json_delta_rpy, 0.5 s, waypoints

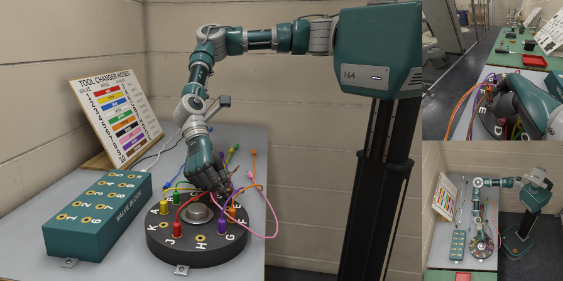R 498 1 85, -41 42 -81, 71 70 1, 3, tips 17 35 124, 16 59 126, 7 45 62, -10 43 56, -22 41 51. Base. Camera 808 504 404, -45 -83 -32, -88 47 1

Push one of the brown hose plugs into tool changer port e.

{"arm": {"position": {"x": 0.5, "y": 0.0, "z": 0.3}, "rotation": {"roll": -0.4, "pitch": 0.3, "yaw": 0.5}, "grip": 0.00, "thumb": {"thumb_x": -0.6, "thumb_y": 14.4, "thumb_z": -4.1}, "index": {"index_x": 2.1, "index_y": -15.2, "index_z": -5.1}, "middle": {"middle_x": 0.0, "middle_y": 0.0, "middle_z": 0.1}, "ring": {"ring_x": -0.2, "ring_y": 0.4, "ring_z": 0.4}, "little": {"little_x": 0.6, "little_y": -0.7, "little_z": 0.4}}, "base": {"forward": -0.2, "left": -0.2, "turn_left": 0.0}}
